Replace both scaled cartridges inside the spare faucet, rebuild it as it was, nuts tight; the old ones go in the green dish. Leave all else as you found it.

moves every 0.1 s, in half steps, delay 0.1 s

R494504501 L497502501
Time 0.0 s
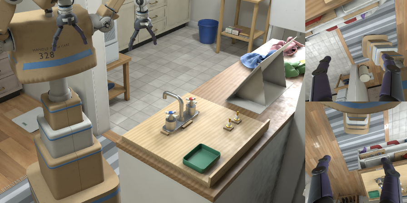C532 R410657627500600500585500553126t500426646i500574647e354601637 L490679679500600500415500447126t500575646i500426647e477605734

R494500501e502494508 L497496501
R493486503e500480507 L496482502e482468498
R493468503e497464508 L494466501e472446498
R493456503e499456516 L494452501e471438497
R494450501e502456523 L494446501e472438496
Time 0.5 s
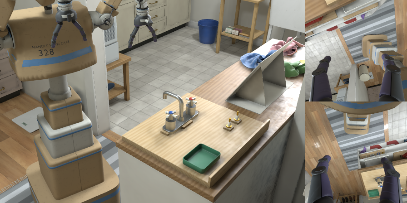C532 R410652627500600500585500553126t500426646i500574647e354597638 L490674679500600500415500447126t500575646i500426647e474600733

R497454501e503458517 L497452501e481446497
R497460501e502458508 L498458499e492452497
R497468501e499456497 L497466501e501456498
R494484501e499468490 L497482501e506468499
hold
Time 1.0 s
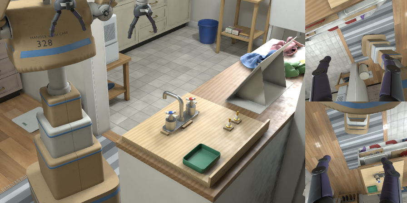C532 R410640627500600500585500553126t500426646i500574647e354586640 L490662679500600500415500447126t500575646i500426647e471586733

R494504501
hold
hold
hold
L496500502
L501500506498498499500
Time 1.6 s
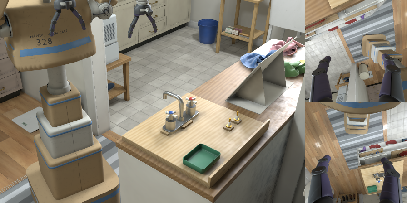C532 R410640627500600500585500553126t500426646i500574647e354584638 L490662679500600500415500447126t500575646i500426647e472584733

L507500512494494501500
L513502521492490502500
L519506529489486502500
L522510536488484504500e504522551
L522516539484482506500e504528558
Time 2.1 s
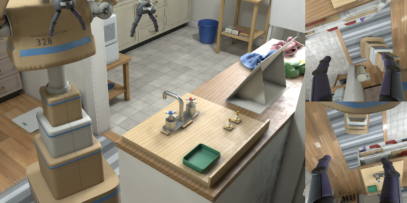C532 R410640627500600500585500553126t500426646i500574647e354584638 L494662682498600494419495441126t500575646i500426647e473587740

L521522540482480509500e509540566
L517532540481480511500e515552568
L509546537481482514500
L501556527479486517500
L490566515479490520500
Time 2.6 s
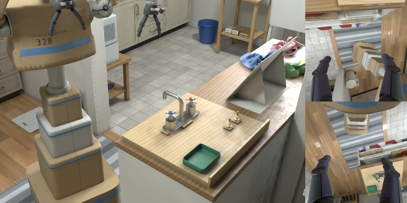C532 R410640627500600500585500553126t500426646i500574647e354584638 L499669692491597477431477431126t500575646i500426647e477600758

L477572499481496521500e534594539
L464576481483502522500e541600525
L453574466484510521500e546602507
L442572454485518519500e548598486
L433562446490524515500e553590468
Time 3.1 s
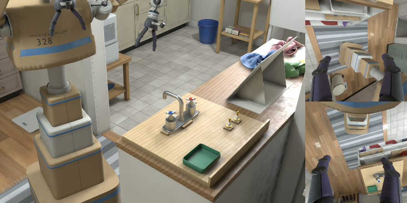C532 R410640627500600500585500553126t500426646i500574647e353584638 L492688689473588460439452437126t500575646i500426647e486626767

L426554441493530510500e554576447
L423546442495536504500e553560432
L425540447497540498500
Re504500512 L435532457498540492500e541524417
L445528468503540485500e535502415
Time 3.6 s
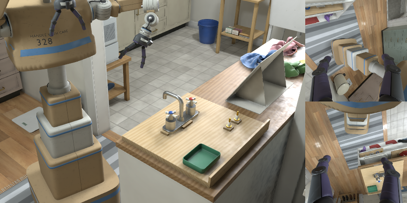C532 R410640626500600500585500553126t500426646i500574647e354584638 L474701674455583466428444459126t500575646i500426647e500644752

L458522477504540479500e529480413
L472520488508538474500e522468416
L491516496508534469500e514458425
L504514501507530468500e504452436
L516510506508526467500e499444444
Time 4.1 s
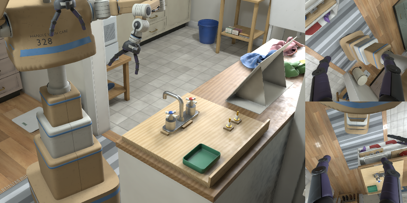C532 R410640626500600500585500553126t500426646i500574647e354584638 L466707669464592485409462486126t500575646i500426647e507640730

L523504508508522467500e493440452
L528500509508516469500e489444459
L529496510507514471500e488448468
L529496510507510476500e487456477
L525494509506508480500e490462486
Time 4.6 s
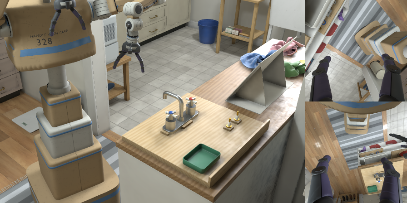C532 R410640627500600500585500553126t500426646i500574647e354584638 L473708671489599497401489502126t500575646i500426647e505627719

L517496507504506486500e491472489
L509498504501502491500
L502500501501500496500
hold
hold
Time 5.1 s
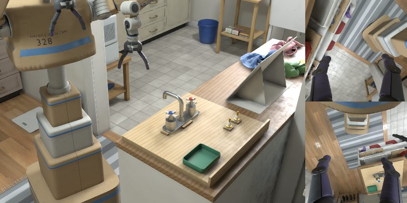C532 R410640627500600500585500553126t500426646i500574647e354584638 L478707673500600500400500506126t500575646i500426647e504621716

hold
hold
L494502501
hold
L494502501
hold
